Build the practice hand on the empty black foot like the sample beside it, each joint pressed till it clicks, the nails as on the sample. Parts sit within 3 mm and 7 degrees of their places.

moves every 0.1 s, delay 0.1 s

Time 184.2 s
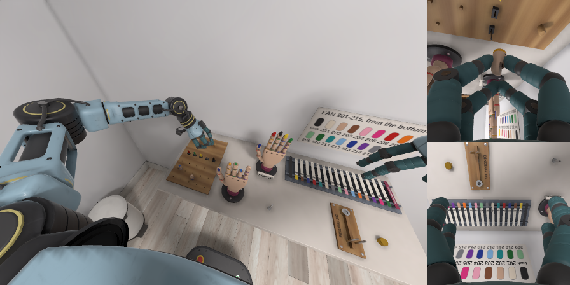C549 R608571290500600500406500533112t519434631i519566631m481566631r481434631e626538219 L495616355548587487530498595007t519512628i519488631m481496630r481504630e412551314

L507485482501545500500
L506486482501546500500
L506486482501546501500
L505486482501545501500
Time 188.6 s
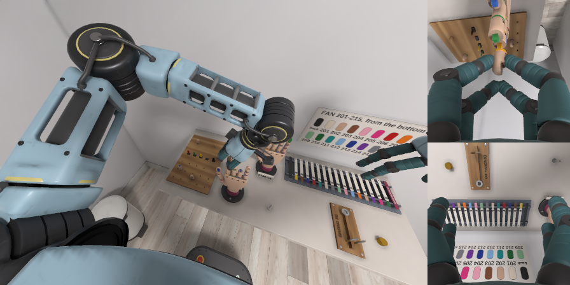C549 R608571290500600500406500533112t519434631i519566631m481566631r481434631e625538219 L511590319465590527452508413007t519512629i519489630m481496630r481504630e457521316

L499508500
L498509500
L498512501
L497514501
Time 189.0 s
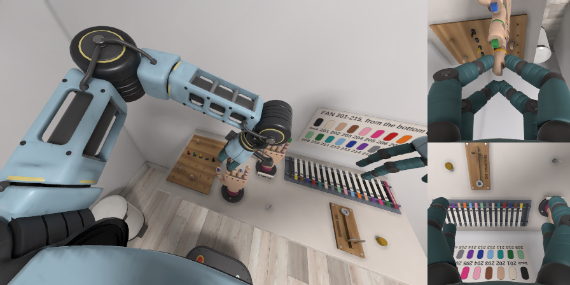C549 R608572290500600500406500533112t519434631i519566631m481566631r481434631e625538220 L511592319466590527451508413007t519512629i519489630m481496630r481504630e457522317

hold
L497511501t499468477i500545456
hold
hold
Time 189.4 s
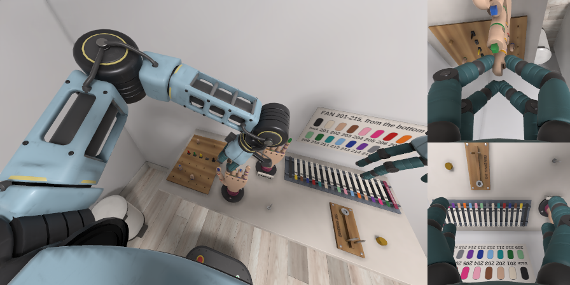C549 R608572291500600500406500533112t519434631i519566631m481566631r481434631e625538220 L511594319466590527452508413007t518512628i519489630m481496630r481504630e457523318

hold
Lt501470479
L498506500
L499503499501500504500
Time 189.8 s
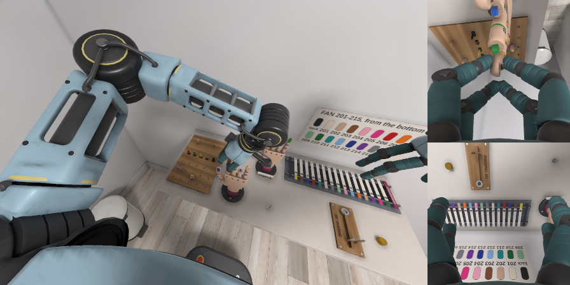C549 R608572291500600500406500533112t519434631i519566631m481566631r481434631e625538220 L511594320466590527452508413007t519511627i519488630m481496630r481504630e457523318

L500500499503500507500
L500498499504500508500
L500497498504500507500t500476486i500540470m500539466r500461466
L500497498503500505500t500491496i500516492m500516491r500484491
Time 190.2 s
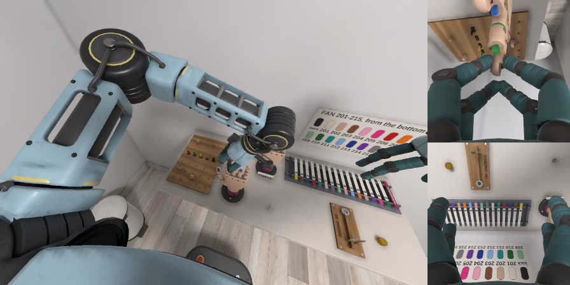C549 R608572290500600500406500533112t519434631i519566631m481566631r481434631e625538219 L511593319459586531451508413007t519511628i519487630m481495631r481505631e461522316

Lt500501500i500499500m500499500r500501500
Lt500503500i500497500m500497500r500503500
Lt500504500i500496500m500496500r500504500
hold
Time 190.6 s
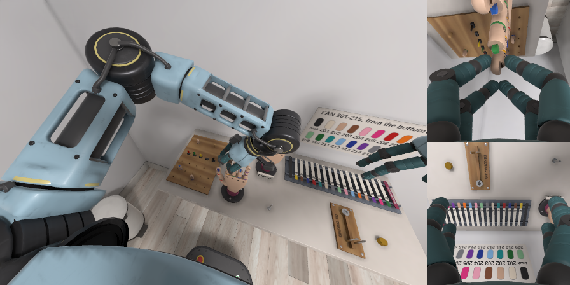C549 R608571290500600500406500533112t519434631i519566631m481566631r481434631e625538219 L511593319458585532451508413014t519514628i519484631m481492631r481508631e463522315

hold
Lt500501501m500490500r500510500
Lt500501502i500499500
Lt500502502m500492500r500508500
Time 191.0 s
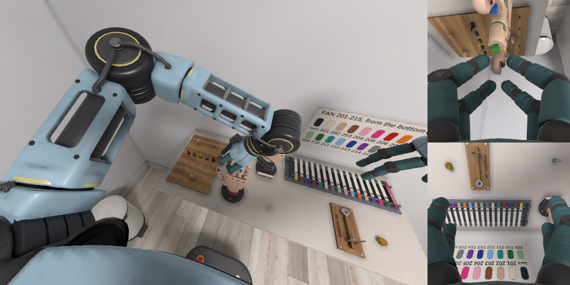C549 R608572290500600500406500533112t519434631i519566631m481566631r481434631e625538219 L511593319458585532451508413018t519517629i519482631m481485631r481515631e463522315

L498498499t499502502i500499500m500496500
L498486500
L498471501t500501501r500501500e495480491
L495455506499500500500e491468485
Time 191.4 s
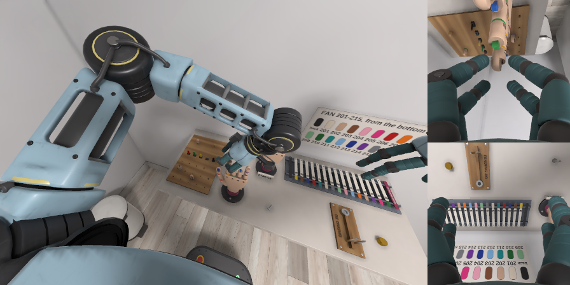C549 R608571290500600500406500533112t519434631i519566631m481566631r481434631e625538219 L511587319458585532451508413021t519519631i519481631m481481631r481519631e462520315

L492447513t500501500i500499500m500499500r500501500e486460480
L484455527499500500500e480471486
L478472541499501500500e476486496
L473497550
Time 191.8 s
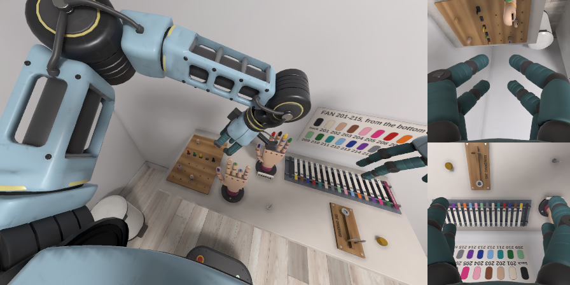C549 R608571290500600500406500533112t519434631i519566631m481566631r481434631e625538220 L507574327458586530450507413023t519520631i519480631m481480631r481520631e455509310

L472516553499501501500
L472531551499501501500
L474539549499502501500
L475543546499502500500
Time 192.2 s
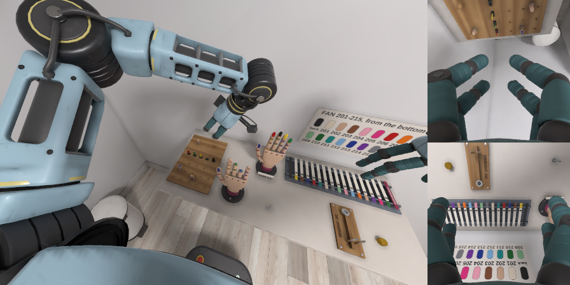C549 R608572290500600500406500533112t519434631i519566631m481566631r481434631e625538219 L498583346458586529449504414023t518520631i519480631m481480631r481520631e449515314

L475546544
L476548543499501500500
L476550542499502500500
L478551541
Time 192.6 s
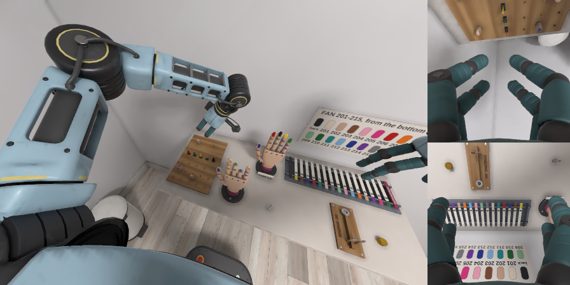C549 R608572290500600500406500533112t519434631i519566631m481566631r481434631e625538219 L491597359458586528448502414023t518520631i519480631m481480631r481520631e446524318

L478552540499502500500e499537511
L479553538e500540510
L478554537e505540509
L479553535500502500500
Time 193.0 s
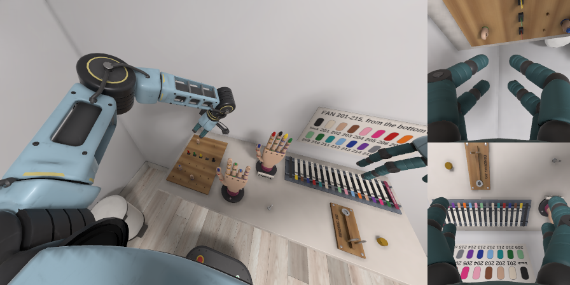C549 R608571290500600500406500533112t519434631i519566631m481566631r481434631e625538219 L483616373458587527448501415023t518520631i519480631m481480631r481520631e446535322

L481551533
Re500500502 L484544527e509537503
Re500500501 L487536520500501500500e507535501
L492524512
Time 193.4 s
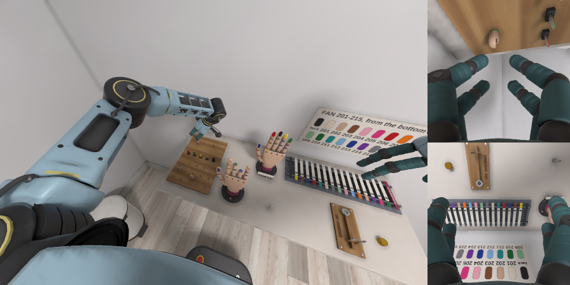C549 R608571290500600500406500533112t519434631i519566631m481566631r481434631e625538219 L479629382458587527446500416023t518520631i519480631m481480631r481520631e449547323

hold
hold
hold
hold
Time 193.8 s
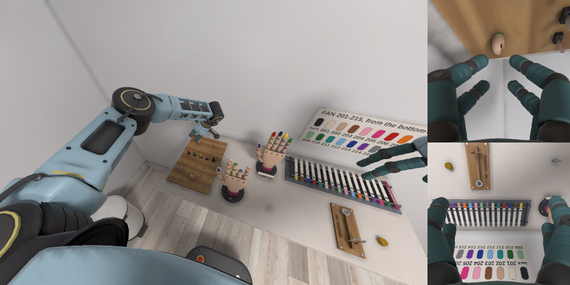C549 R608571290500600500406500533112t519434631i519566631m481566631r481434631e625538219 L478632384458587527446500416023t518520631i519480631m481480631r481520631e450550323

hold
hold
L497507500
L495514501
L494520502
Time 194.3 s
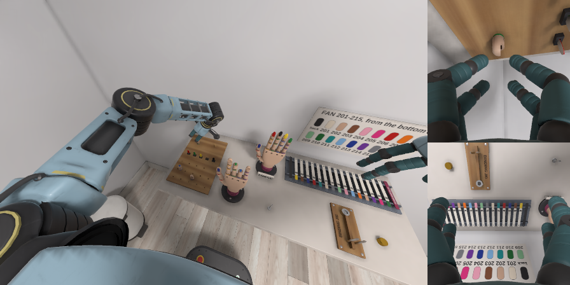C549 R608571290500600500406500533112t519434631i519566631m481566631r481434631e625538219 L478634384458587527446500416023t518520631i519480631m481480631r481520631e450551323

L494520503
L495518502
L496513501
L497508500
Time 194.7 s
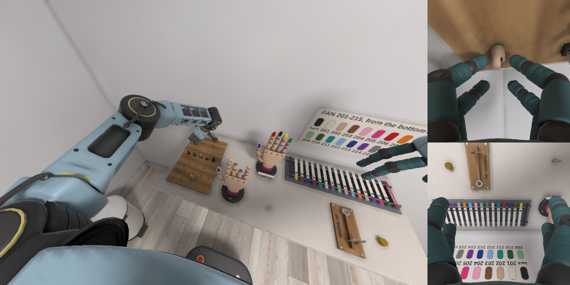C549 R608571290500600500406500533112t519434631i519566631m481566631r481434631e625538219 L476641385458587527446500416023t518520631i519480631m481480631r481520631e451556322

hold
hold
Lt500495500i500504500m500505500r500495500
hold
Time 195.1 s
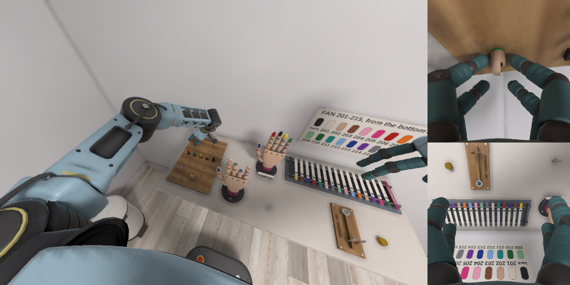C549 R608571290500600500406500533112t519434631i519566631m481566631r481434631e625538219 L476641385458587527446500416022t518519631i519481631m481481631r481519631e452556322

Lt500495500i500504500m500505500r500495500
Lt500495500i500504500m500505500r500495500
Lt500495500i500504500m500505500r500495500
Lt500501500i500499500m500505500r500495500
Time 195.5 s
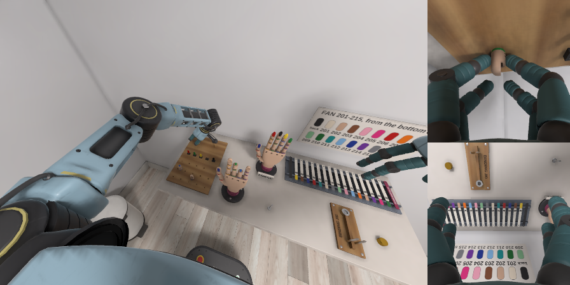C549 R608571290500600500406500533112t519434631i519566631m481566631r481434631e625538219 L476641385458587527446500416013t518513632i519484631m481488631r481512631e451556322

Lm500505500r500495500
Lm500505500r500495500
Lm500505500r500495500
Lt500499500i500502500m500501500r500499500
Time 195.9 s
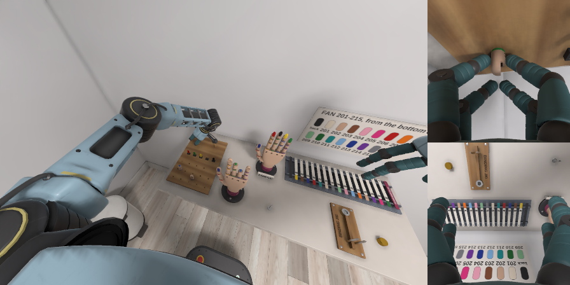C549 R608571290500600500406500533112t519434631i519566631m481566631r481434631e625538219 L476641385458587527446500416016t518515631i519483631m481493631r481507631e451556322

Lt500487495i500519493m500517491r500483491
Lt500495500i500504500m500503500r500497500
Lt500494497i500509496m500510495r500490495
Lt500484492i500526486m500526484r500474484
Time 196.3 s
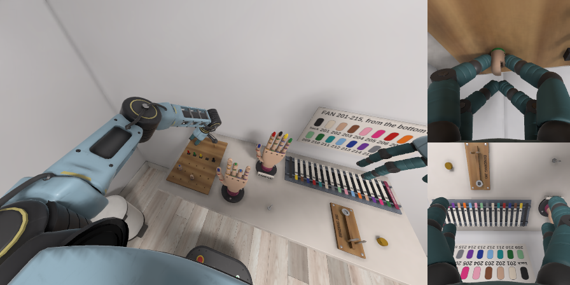C549 R608571290500600500406500533112t519434631i519566631m481566631r481434631e625538219 L476641385458587527446500416011t518512631i519485631m481494631r481506631e451556322

Lt500474484i500540472m500538469r500462469
Lt500473483i500541470m500539466r500461466
Lt500474484
Lt500475485
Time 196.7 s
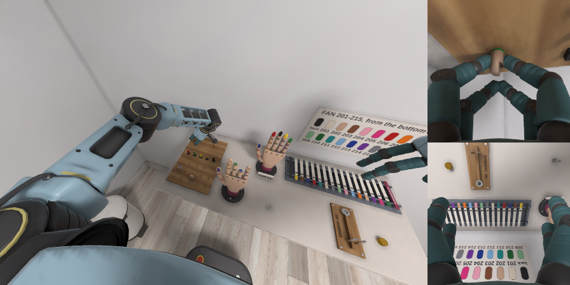C549 R608571290500600500406500533112t519434631i519566631m481566631r481434631e625538219 L476641385458587527446500416008t518510629i519486630m481495630r481505630e451556322

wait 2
L499495499t500470479i500547458m500544455r500456455
L500489498500499499500t500469478i500548456m500545452r500455452
L503475493t500470480i500546459m500544456r500457456
L507462485t500475485i500542467m500539465r500461465
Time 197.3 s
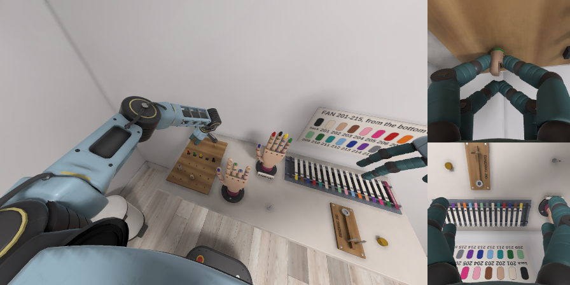C549 R608571290500600500406500533112t519434631i519566631m481566631r481434631e625538219 L476640385458587527446500416008t518510629i519486630m481496630r481504630e450554323

L513452476t500480490i500536476m500534474r500466474
L517449467500499500500t500481490i500535477m500533475r500467475
L520450461500498500500t500477488i500539472m500537470r500463470
L522452458t500474484i500543466m500540463r500460463
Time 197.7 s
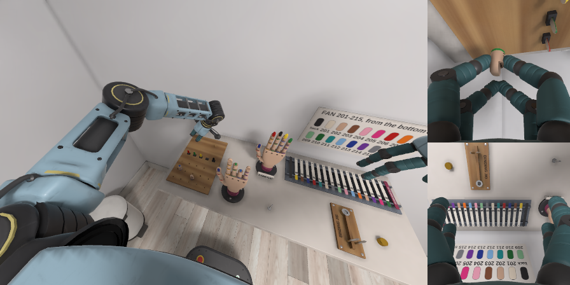C549 R608571290500600500406500533112t519434631i519566631m481566631r481434631e625538219 L482623375459587527447501415008t518511629i519486630m481495630r481505630e445543323

L524454456500498500500t500471481i500546460m500543457r500457457
L525455455500498500500t500468477i500548454m500545451r500455451
L526457454500497500500t500468478
L526459452500497500500
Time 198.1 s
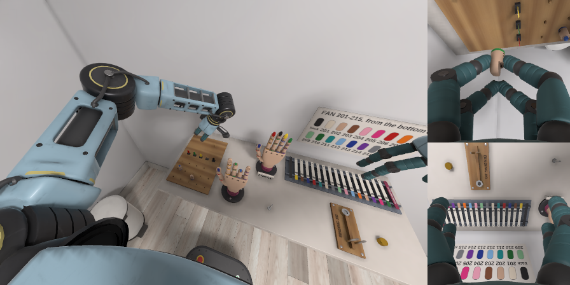C549 R608571290500600500406500533112t519434631i519566631m481566631r481434631e625538219 L490608361459587527449502414008t518510629i519486630m481496630r481504630e445534321

L526460451500497500500
L527461450
L527463450500498500500
L528464449499498500500
